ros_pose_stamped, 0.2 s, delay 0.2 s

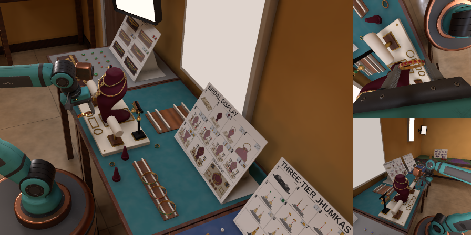R 290 38 156, 24 18 -95, -96 -9 -26, 63. Camera 473 -1267 1125, 12 79 -60, 99 -11 6
pose: {position: {x: 0.2903, y: 0.0379, z: 0.1564}, orientation: {x: -0.739, y: 0.656, z: -0.030, w: 0.151}}
gripper: {position: 0.0630}

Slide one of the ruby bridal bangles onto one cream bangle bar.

pose: {position: {x: 0.2754, y: 0.0611, z: 0.1559}, orientation: {x: -0.743, y: 0.651, z: -0.086, w: 0.131}}
gripper: {position: 0.0532}
